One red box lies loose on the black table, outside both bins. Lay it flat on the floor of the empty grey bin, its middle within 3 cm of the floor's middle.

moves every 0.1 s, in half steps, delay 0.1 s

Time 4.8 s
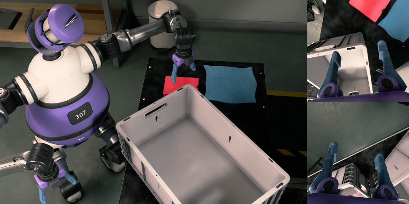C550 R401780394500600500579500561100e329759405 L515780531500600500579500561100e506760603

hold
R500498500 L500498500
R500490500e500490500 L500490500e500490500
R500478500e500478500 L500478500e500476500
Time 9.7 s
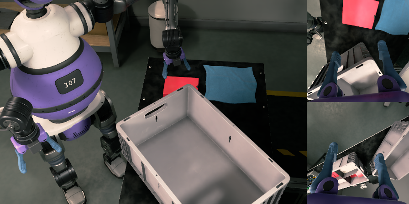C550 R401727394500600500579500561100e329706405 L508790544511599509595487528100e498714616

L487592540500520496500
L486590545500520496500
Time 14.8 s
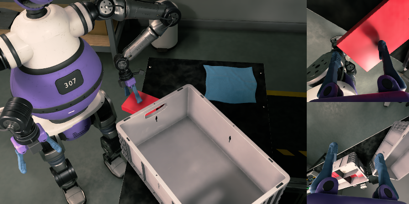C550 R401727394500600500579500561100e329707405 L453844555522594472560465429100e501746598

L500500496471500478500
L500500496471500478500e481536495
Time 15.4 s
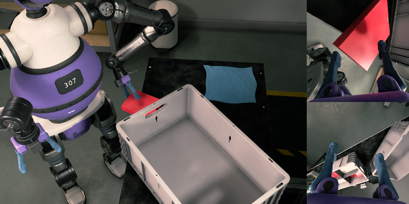C550 R401727394500600500579500561100e329706405 L454844553544571445547430446100e494757599

L500504494472498475500
L501502493472498475500e460540504
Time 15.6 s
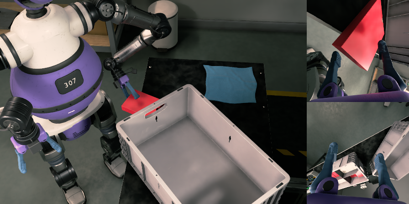C550 R401727394500600500579500561100e329706405 L454845553551560439540420455100e490762598

L504498490475498476500
L509494485475498476500e466530506
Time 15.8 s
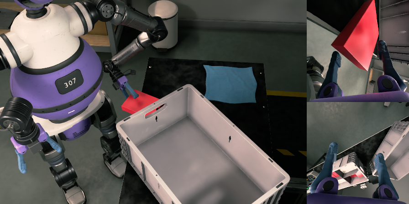C550 R401727394500600500579500561100e329706405 L454845552556548433532412464100e486767598

L513486479474498474500e465524510
L516480480477498475468e472518510
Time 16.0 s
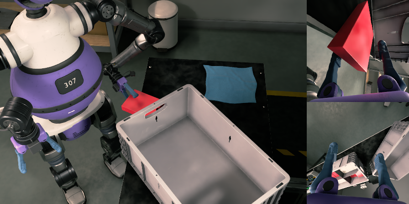C550 R401727394500600500579500561100e329706405 L455844550561536429524407473100e482770599

L509480490486498487500e486506508
L499480498494498496460
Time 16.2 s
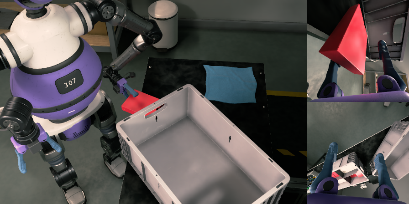C550 R401727394500600500579500561100e329706405 L457841548564525427516403481100e479772600

L495478504500500500460e503488516
L495476504500500500463e502484525
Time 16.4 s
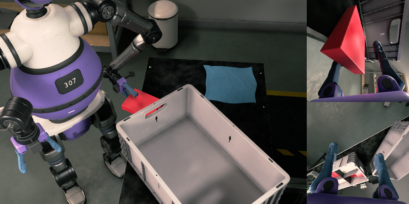C550 R401727394500600500579500561100e329706405 L456839548565524427516403483066e478772601

L498484505e500490520
hold
